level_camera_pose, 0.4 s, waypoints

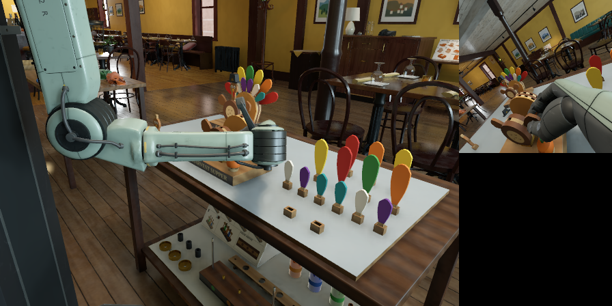R 33 284 809, -58 41 71, 77 -3 64, 6, tips 19 41 149, 31 67 150, 7 66 150, -13 52 67. Base. Camera 420, 0 38 93, 100 -1 0
R508571452442541571577497564006t500500500i500500500m500500500r500500500 B500500500

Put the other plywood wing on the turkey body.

R509570451442541571577497564026t501491500i500511500m500512500r500497507
